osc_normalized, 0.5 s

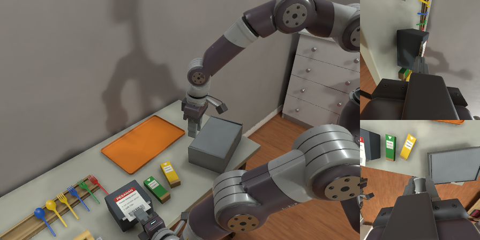R 552 -32 224, 8 0 -100, 0 -100 0, 30. L 622 247 84, 86 -45 -26, 23 -12 97, 1. Base. Camera 288 595 796, 36 -71 -61, -91 -42 -5

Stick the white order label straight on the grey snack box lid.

[-0.002, 0.001, 0.001, 0.000, 0.000, 0.000, 0.36, -0.083, 0.028, 0.460, -0.001, -0.003, 0.003, 0.90, 0.000, 0.000, 0.000]
